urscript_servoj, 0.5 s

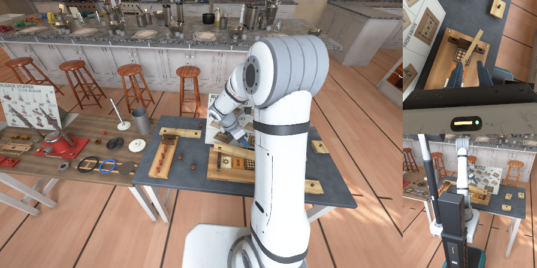R joints -16 25 117 -41 59 110, 498 -4 1001, -3 -58 -81, -91 -32 26, 28. Torso joints 531. Base. Camera 4 157 1563, 69 6 -72, 8 -100 0
servoj([-0.2779, 0.4331, 2.0391, -0.7075, 1.0229, 1.9155])
rq_move(191)
set_torso([0.531])
set_base([0.000, 0.000, 0.0000])

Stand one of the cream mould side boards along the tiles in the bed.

servoj([-0.0535, 0.3885, 2.0304, -0.1533, 0.7729, 1.8429])
set_base([0.000, 0.000, 0.0001])
